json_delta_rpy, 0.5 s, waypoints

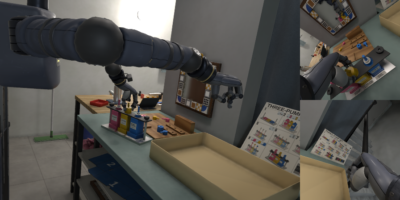R 688 -332 296, 43 1 -90, 90 -1 43, 0, tips 21 44 80, 18 47 124, 6 44 75, -10 40 66, -22 39 60. L 449 139 137, -1 0 -100, -88 -47 1, 25, tips 16 -27 124, 23 -67 125, 6 -67 125, -10 -40 61, -21 -39 56. Base. Camera 211 -1005 456, 28 93 -22, 96 -26 12

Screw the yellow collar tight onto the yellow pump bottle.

{"right": {"position": {"x": -0.2, "y": -0.4, "z": -0.6}, "thumb": {"thumb_x": 0.0, "thumb_y": 0.1, "thumb_z": -0.3}, "index": {"index_x": -0.1, "index_y": 0.2, "index_z": -0.4}, "middle": {"middle_x": 0.0, "middle_y": 0.0, "middle_z": -0.1}, "ring": {"ring_x": 0.0, "ring_y": 0.0, "ring_z": -0.1}, "little": {"little_x": -0.7, "little_y": 0.0, "little_z": 1.2}}, "left": {"position": {"x": 0.4, "y": -0.6, "z": -0.3}, "rotation": {"roll": -0.2, "pitch": -0.5, "yaw": -57.2}, "grip": 0.11, "thumb": {"thumb_x": 0.0, "thumb_y": -13.0, "thumb_z": -3.0}, "index": {"index_x": -0.8, "index_y": 5.2, "index_z": -1.1}, "middle": {"middle_x": 0.0, "middle_y": 6.2, "middle_z": -2.0}, "ring": {"ring_x": 0.1, "ring_y": -1.0, "ring_z": -4.7}, "little": {"little_x": 0.0, "little_y": -0.5, "little_z": -2.9}}}
